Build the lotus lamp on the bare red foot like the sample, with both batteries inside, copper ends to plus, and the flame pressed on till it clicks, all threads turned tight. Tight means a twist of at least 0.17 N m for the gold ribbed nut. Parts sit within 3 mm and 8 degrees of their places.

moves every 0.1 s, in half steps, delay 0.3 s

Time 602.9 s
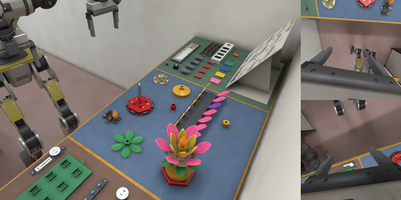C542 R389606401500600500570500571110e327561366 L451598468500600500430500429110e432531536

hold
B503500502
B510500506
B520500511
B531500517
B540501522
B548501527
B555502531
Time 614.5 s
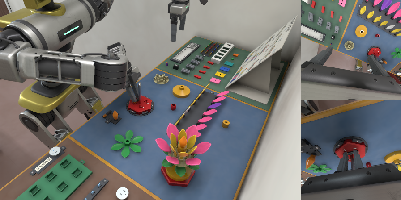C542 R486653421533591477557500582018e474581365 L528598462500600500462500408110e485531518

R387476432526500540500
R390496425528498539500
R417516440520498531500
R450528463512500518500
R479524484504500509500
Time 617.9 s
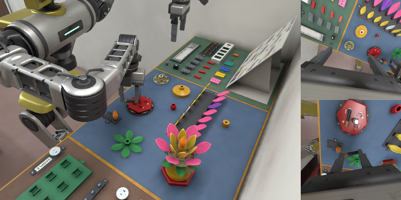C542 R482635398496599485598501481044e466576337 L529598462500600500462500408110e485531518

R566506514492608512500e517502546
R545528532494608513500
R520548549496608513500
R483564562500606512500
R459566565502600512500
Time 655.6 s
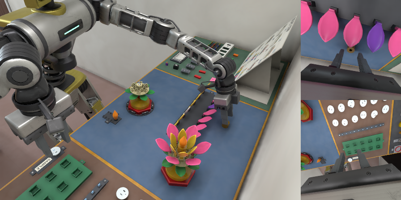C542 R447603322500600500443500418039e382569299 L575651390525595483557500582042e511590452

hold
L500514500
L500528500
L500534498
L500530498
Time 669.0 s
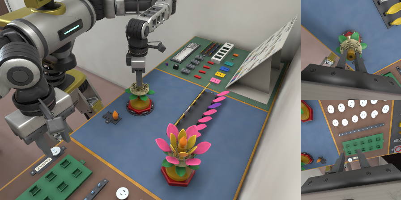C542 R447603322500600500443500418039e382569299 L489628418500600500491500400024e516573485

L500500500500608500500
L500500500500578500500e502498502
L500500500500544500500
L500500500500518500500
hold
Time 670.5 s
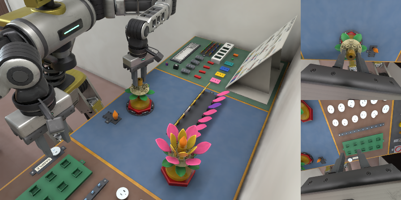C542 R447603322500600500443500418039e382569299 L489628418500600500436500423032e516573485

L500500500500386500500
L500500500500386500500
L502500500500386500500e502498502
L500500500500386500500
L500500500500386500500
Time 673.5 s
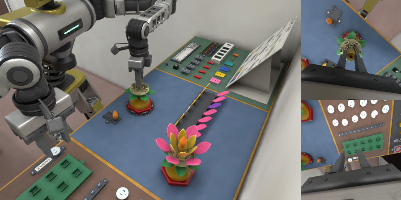C542 R447603322500600500443500418039e382569299 L489628418500600500531500595024e516573485

L500500500500614500500
L500500500500614500500
L500500500500614500500
L500500500500614502500
L500500500500614502500e502498502
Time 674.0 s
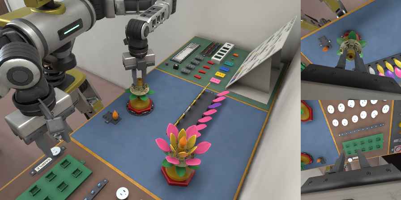C542 R447603322500600500443500418039e382569299 L489628418501600500598499521024e516573485

L500500500500614500500
L500500500500614500500
L500500500500614502500
L500500500500614500500e502498502
L500500500500614500500
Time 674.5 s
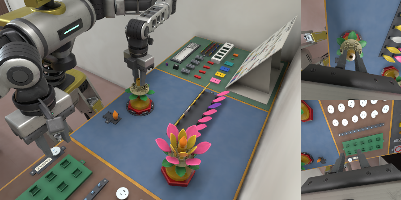C542 R447603322500600500443500418039e382568299 L489628418501600500568500426024e516573485

L500500500500614500500
L500500500500614500500
L500500500500614500500e502498500
L500500500500614500500
L500500500500608500500
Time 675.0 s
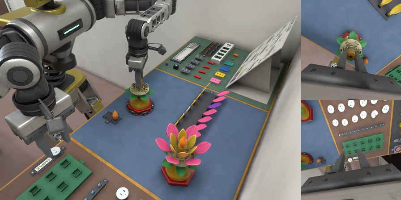C542 R447603322500600500443500418039e382568299 L489628418501600500470500404024e516573485

L500500500500578500500
L500500500500544500500
L500500500500518500500
hold
hold
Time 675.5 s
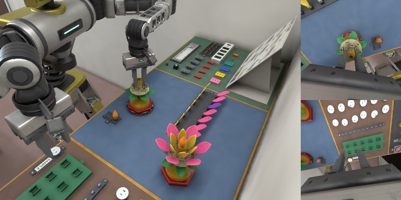C542 R447603322500600500443500418039e382569299 L489628418500600500405500467024e516573485

L500500500500490500510
L500500500500474500508
L500500500500440500500e502496500
L500500500500406500500
L500500500500390500500
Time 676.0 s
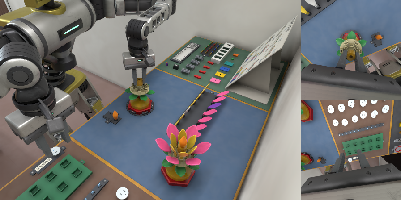C542 R447603322500600500443500418039e382569299 L489628418500600500404500473025e516573485

L500500500500386500500
L500500500500386500500e502498500
L500500500500386500500
L500500500500386500500
L500500500500386502500e502498502
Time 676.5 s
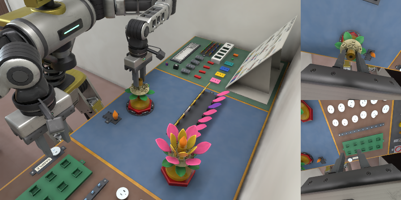C542 R447603322500600500443500418039e382569299 L489628418501600500453500412032e516573485

L500500500500386500500
L500500500500386500500
L500500500500386500500
L500500500500386500500
L500500500500386500500e502496500
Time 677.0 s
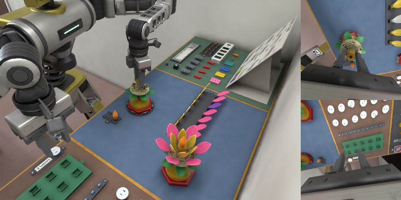C542 R447603322500600500443500418039e382568299 L489628418500600500553500415032e516573485

L500500500500386500500
L500500500500386500500
L500500500500386500500
L500500500500386500500e502498500
L500500500500386500500
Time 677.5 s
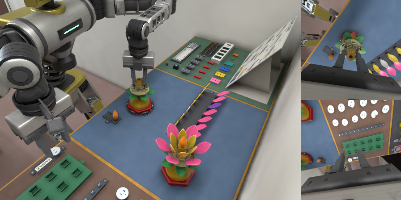C542 R447603322500600500443500418039e382568299 L489628418500600500600500503032e516573485

L500500500500388500500
L500500500500388500500
L500500500500386502500e502498498
L500500500500386502500
L500500500502386500500
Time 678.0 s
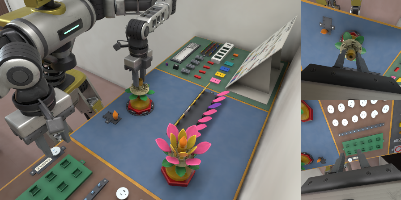C542 R447603322500600500443500418039e382569299 L489628418500600500548500588032e516573486

L500500500502392500500
L500500500500422500500
L500500500500458500484
L500500500500492500500e502494500
L500500500500520500500e500494500
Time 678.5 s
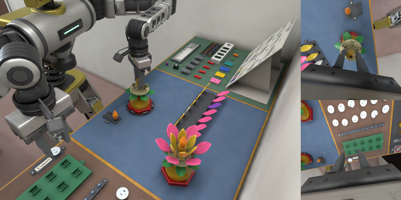C542 R447603322500600500443500418039e382569299 L489628418500600500450500587032e516573485

L500500500500560500500
L500500500500594500492
L500500500500610500500
L500500500500614500500
L500500500500614500500e502496500
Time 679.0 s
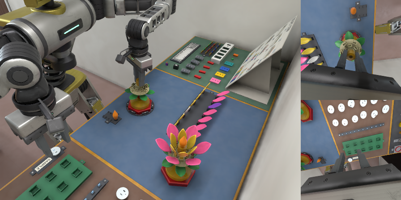C542 R447603322500600500443500418039e382568299 L489628418500600500452500588023e516573485

L500500500500614500500
L500500500500614500500
L500500500500614500500
L500500500498614500500
L500500500498614500500e500496502
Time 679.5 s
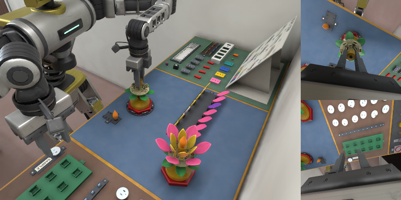C542 R447603322500600500443500418039e382568299 L489628418500600500550500587023e516573485

L500500500500614500500
L500500500500614500500
L500500500500614500500
L500500500500614500500
L500500500500614500500
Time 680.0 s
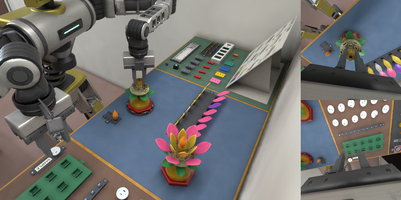C542 R447603322500600500443500418039e382568299 L489628418500600500600500501023e516573485

L500500500500614500500e502496502
L500500500500614500500
L500500500500614500500
L500500500500614500500
L500500500500614500500
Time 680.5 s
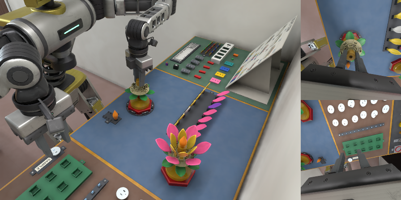C542 R447603322500600500443500418039e382568299 L489629418501600500551500414023e516573485

L500500500500614500500e502496502
L500500500500614500500
L500500500500614500500
L500500500500608500500
L500500500500578500500
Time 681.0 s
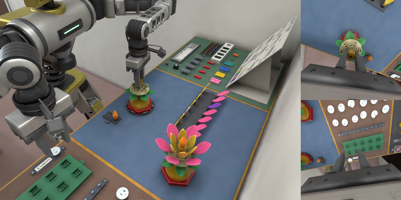C542 R447603322500600500443500418039e382568299 L489629418501600500451500413023e516573485

L500500500500544500500
L500500500500518502500
hold
hold
L500500500500490500510
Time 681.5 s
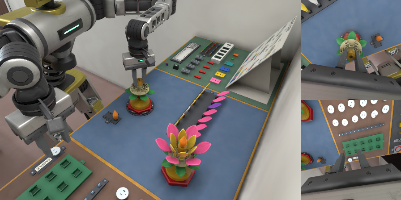C542 R447603322500600500443500418039e382568299 L489629418501600500404501473023e516573485

L500500500500474500508
L500500500500440500500e502496500
L500500500500406500500
L500500500500390500500
L500500500500386502500
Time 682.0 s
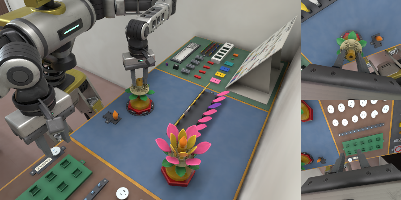C542 R447603322500600500443500418039e382568299 L489629418501600500406501467033e516573485

L500500500500386500500e502498502
L500500500500386500500
L500500500500386500500
L500500500500386500500e498494500
L500500500500386500500
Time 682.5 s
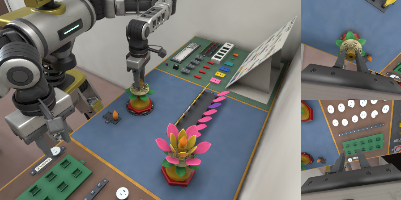C542 R447603322500600500443500418039e382569299 L489629418500600500472500404031e516573485

L500500498500386500500
L500500500500386500500
L500500500500386500500
L500500500500386500500
L500500500500386500500
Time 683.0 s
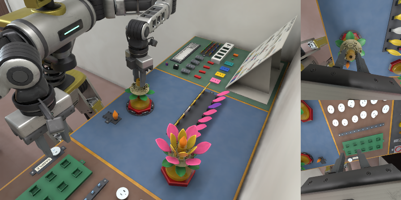C542 R447603322500600500443500418039e382569299 L489629418500600500569500428031e516573485

L500500500500386500500e500496500
L500500500500386500500
L500500500500388500500
L500500500500388500500
L500500500500386500500
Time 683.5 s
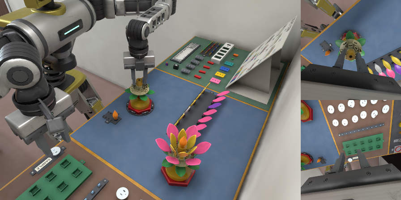C542 R447603322500600500443500418039e382569299 L489629418500600500597500524031e516573485

L500500500500386500500e502498500
L500500500500386500500
L500500500500386500500
L500500500500386502500
L500500500500392502500e500498498
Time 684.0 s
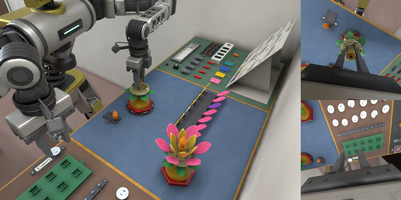C542 R447603322500600500443500418039e382569299 L489629418500600500529500596031e516573486

L500500500502422500500
L500500500502458500484
L500500500500492500500
L500500500500520500500
L500500500500560500500
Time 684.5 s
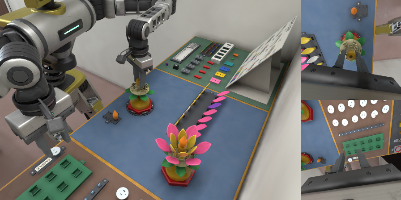C542 R447603322500600500443500418039e382569299 L489629418500600500440500580031e516573485

L500500500500594500500
L500500500500610500500e502498502
L500500500500614500500
L500500500500614500500
L500500500500614500500
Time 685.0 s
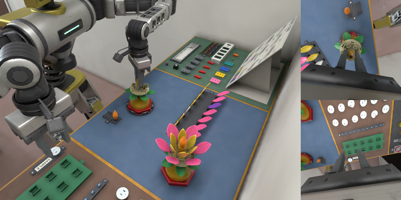C542 R447603322500600500443500418039e382569299 L489629418500600500470500595023e516574485

L500500500500614500500e502496500
L500500500500614500500
L500500500500614500500
L500500500500614500500
L500500500500614500500
